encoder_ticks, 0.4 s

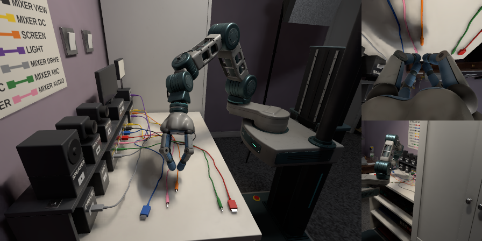R joints 48 -80 30 98 -28 25 -76, 515 265 83, 9 55 -83, -61 69 39, 13, tips 0 -16 157, 16 0 158, 0 15 157, -15 0 158. Torso joints 543. Base. Camera 553 721 430, -10 -91 -40, -99 10 1
2596,1132,2390,3164,1732,2334,1181,13,0,-16,157,16,0,158,0,15,157,-15,0,158,543,0,0,2048

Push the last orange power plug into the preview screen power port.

2614,1106,2458,3163,1749,2272,1153,13,0,-16,157,16,0,158,0,16,157,-15,0,158,543,0,0,2048
